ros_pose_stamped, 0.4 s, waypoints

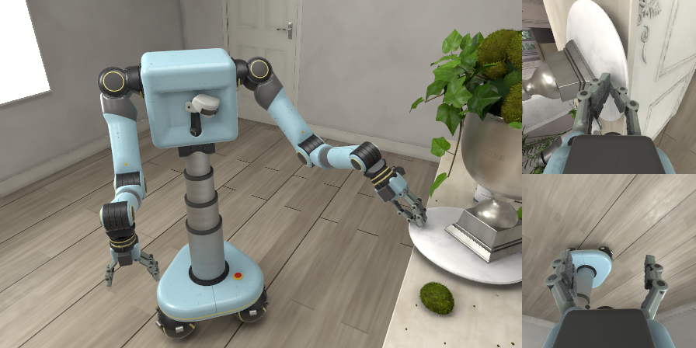R 511 -242 783, -3 0 -100, 0 -100 0, 104. L 664 537 945, 62 48 -62, -50 -38 -78, 0. Camera 1303 -79 1549, -84 22 -50, 26 97 0
right_pose: {position: {x: 0.5109, y: -0.2416, z: 0.7832}, orientation: {x: 1.000, y: 0.000, z: -0.013, w: 0.002}}
right_gripper: {position: 0.1040}
left_pose: {position: {x: 0.6636, y: 0.5370, z: 0.9448}, orientation: {x: -0.808, y: 0.399, z: -0.190, w: 0.391}}
left_gripper: {position: 0.0000}

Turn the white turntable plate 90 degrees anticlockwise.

right_pose: {position: {x: 0.5113, y: -0.2414, z: 0.7829}, orientation: {x: 1.000, y: 0.000, z: -0.014, w: 0.002}}
left_pose: {position: {x: 0.7156, y: 0.5084, z: 0.9413}, orientation: {x: -0.830, y: 0.356, z: -0.167, w: 0.395}}
